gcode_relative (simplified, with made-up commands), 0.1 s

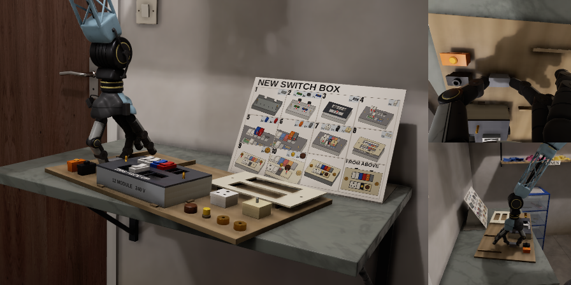R 705 -97 47, 3 -1 -100, 98 -22 3, 39, tips 0 -33 176, 30 115 165, 0 30 178, -30 112 168. Camera -355 -970 374, 86 46 -20, 48 -88 4

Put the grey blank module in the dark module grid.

G91 G1 X0.0 Y0.0 Z0.0 A0.0 B0.0 C0.0 S24.9
M100 (index) 0.0 -2.7 0.8
M100 (ring) 0.0 -2.8 2.7
